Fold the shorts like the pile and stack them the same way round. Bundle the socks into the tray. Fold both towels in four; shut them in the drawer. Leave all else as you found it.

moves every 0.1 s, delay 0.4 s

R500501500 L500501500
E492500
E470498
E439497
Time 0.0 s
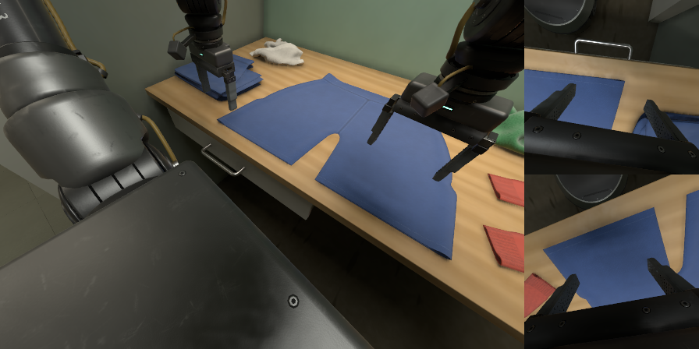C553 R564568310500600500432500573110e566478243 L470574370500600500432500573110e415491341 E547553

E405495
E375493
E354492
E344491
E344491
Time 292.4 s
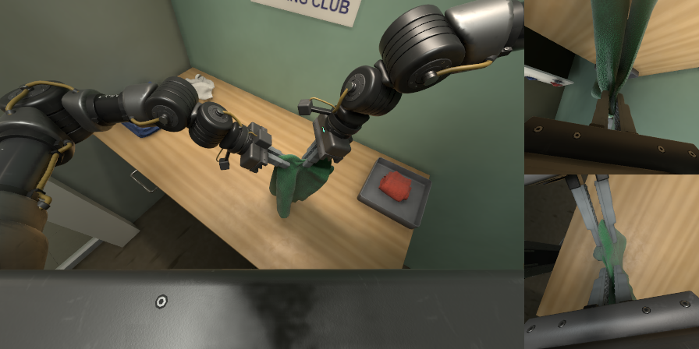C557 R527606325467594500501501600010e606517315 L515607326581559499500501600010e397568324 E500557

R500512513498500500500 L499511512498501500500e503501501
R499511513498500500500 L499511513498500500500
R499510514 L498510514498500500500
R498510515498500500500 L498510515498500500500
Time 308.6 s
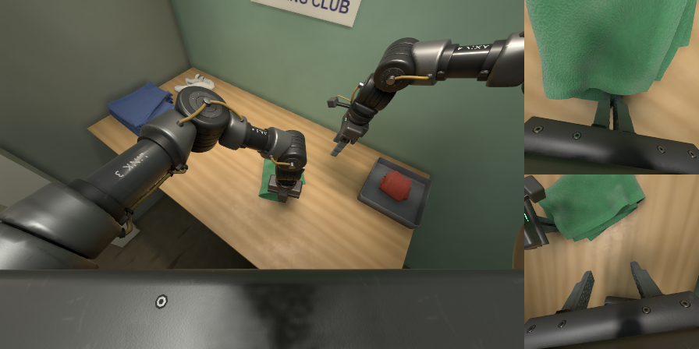C557 R562630360483599500534506594060e611535318 L518672330501600500596499474007e467568325 E500557

L497486503e493497503
L495481504500500501500e491492504
L495478504500501501495e494486505
L494478505500503501500
L494478506500504500500
L493478507500504500500
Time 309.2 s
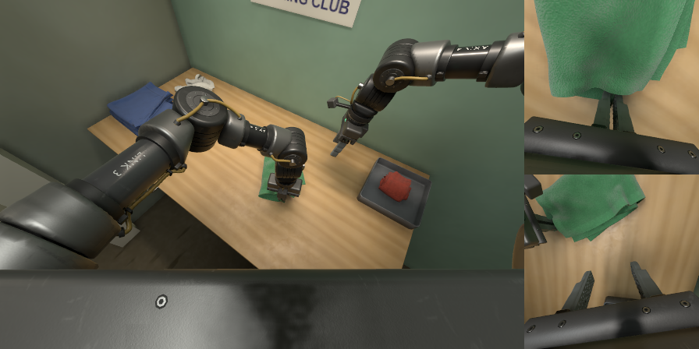C557 R562631360483599500534506594060e611535318 L517668331500600500596500474007e465567326 E500557

L492479507500504500500
L491479507500505500500
L491479507500505500500
L490480508499505500500
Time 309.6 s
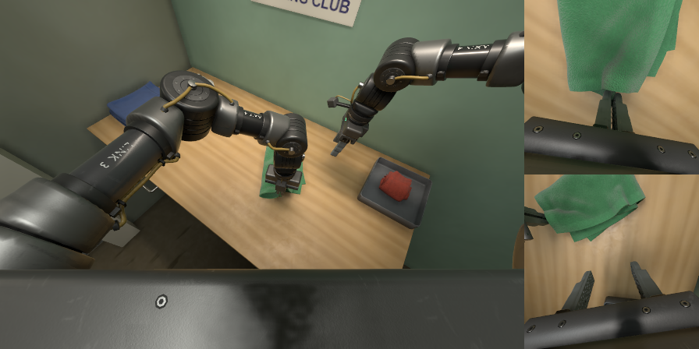C557 R562630360483599500534506594060e611535318 L515658333500600500595500470004e461560328 E500557

L490481508499504500500
L490481509500505500500
L490482509500505500500
L489484510500506500500
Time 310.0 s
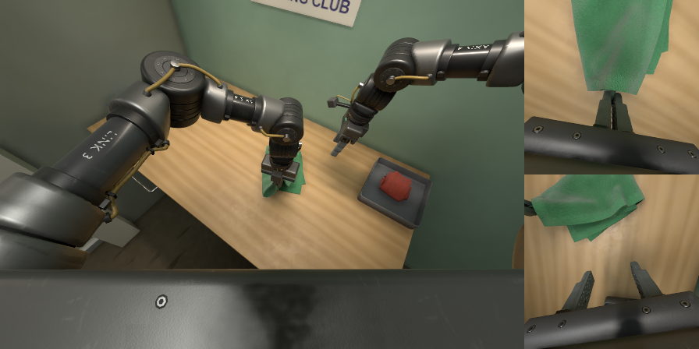C557 R562630360483599500534506594060e611535318 L512649336500600500593500464004e457553330 E500557

L489485511500507498500
L489486511501508496500
L488486512501509496500
L487486513501509496500
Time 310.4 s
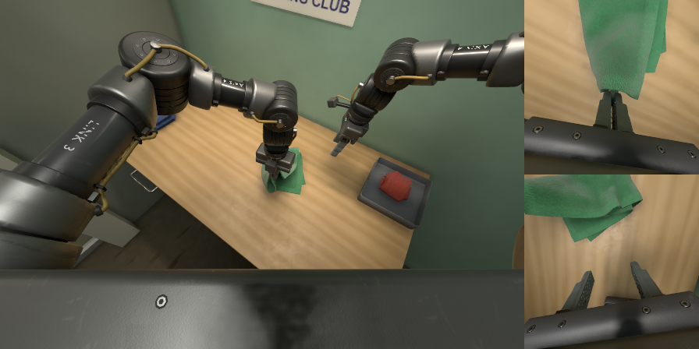C557 R562630360483599500534506594060e611535318 L508641340500600499591500458004e452546331 E500557

L488487514500509496500
L488488514500509495500
L487488515501509495500
L487488517501508495500
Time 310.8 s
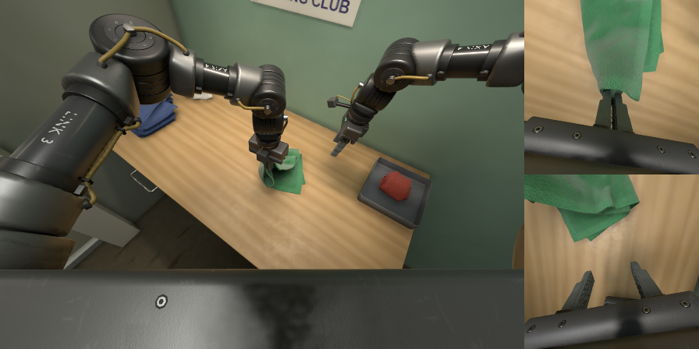C557 R562630360483599500534506594060e611535318 L503635345504600500585496448004e444542332 E500557

L486490517501508496500
L486491517501508496500
L489493514501507496500
L491495510500506497500
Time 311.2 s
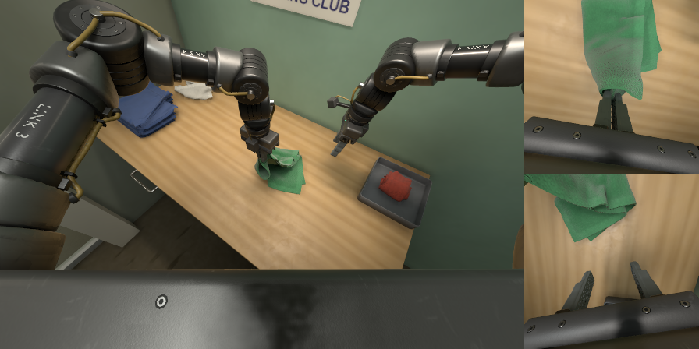C557 R562630360483599500534506594060e611535318 L498630351511599500578492438004e435538332 E500557

L495498506
hold
hold
hold
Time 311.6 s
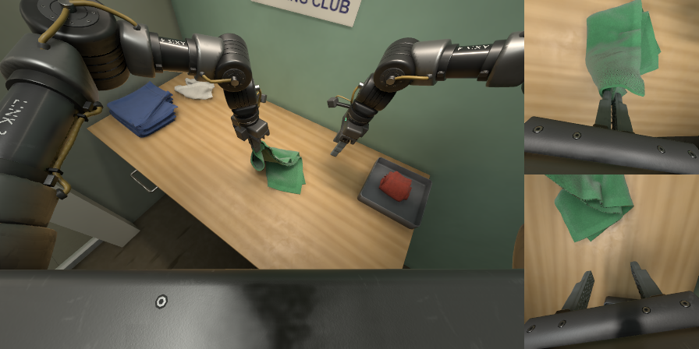C557 R562630360483599500534506594060e611535318 L493626357516599500571488430004e429536332 E500557

R497503497499503499500
R494505495499508499496
R490508491499512498500
R488511489499516497493
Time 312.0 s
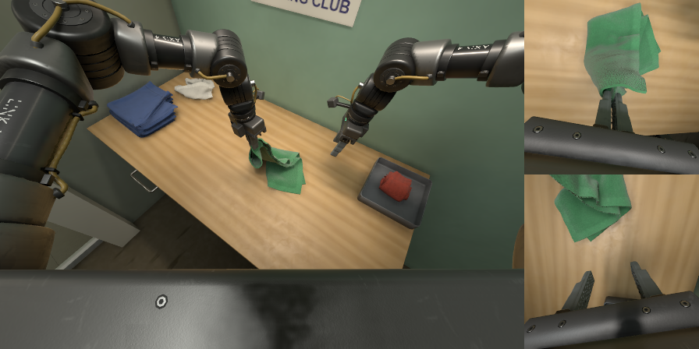C557 R562630360483599500534506594060e611535318 L492626358517599499569488429004e429536332 E500557

R486513487499517496500
R486513488498517497497
R485513489498517497500
R486514489499518497500e486508508
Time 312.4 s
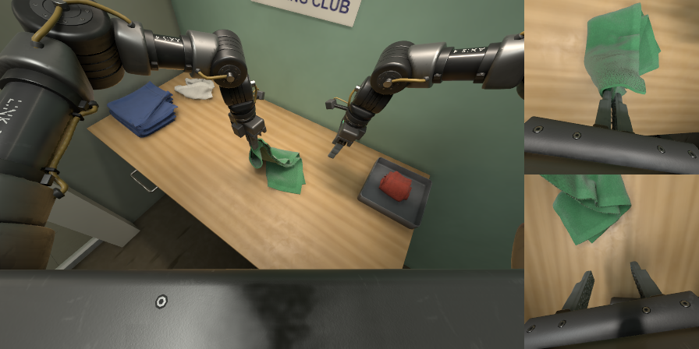C557 R560632358485599500546506589053e610537319 L492626358517599499569488429004e429536332 E500557

R486515489499518496500e486506508
R486516489499517497495
R486517489498517497500
R486516490498517497497
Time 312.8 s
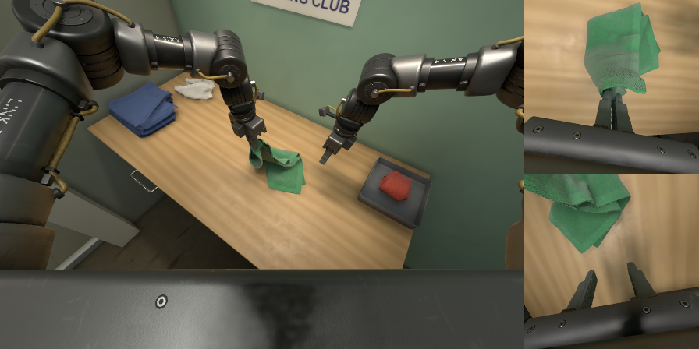C557 R554638353490600501566506575050e605541322 L492626358517599499569488429004e429536332 E500557

R485516491498518496500
R485517491499518496500
R485518491499517497500
R486518491499517498500
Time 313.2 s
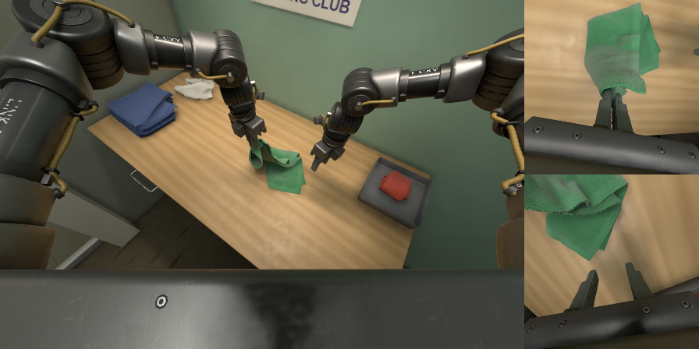C557 R548644349495600501583503556042e599545326 L492626358517599499569488429004e429536332 E500557

R486519492500518499500
R486519493500518500500
R486520494500518500500
R485521494500517500500
